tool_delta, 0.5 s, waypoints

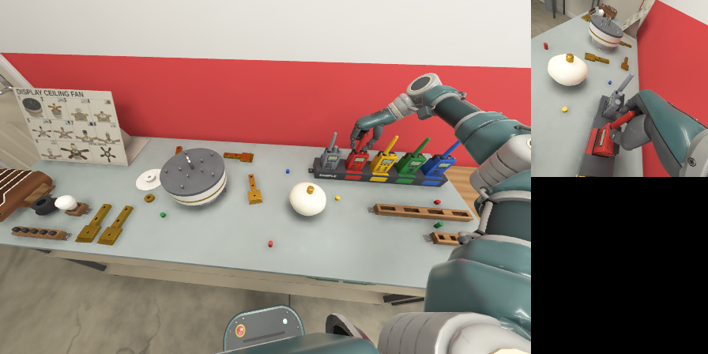R 336 422 491, -5 99 -15, -95 0 30, 11, tips 15 28 124, 15 64 125, 6 44 74, -10 40 66, -22 39 60. Base. Head -9 50. Camera 1377, 0 77 64, 100 0 0

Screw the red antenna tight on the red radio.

R500500502499500509491t500506501i500495500m500500500r500501499l500500500 B500499500
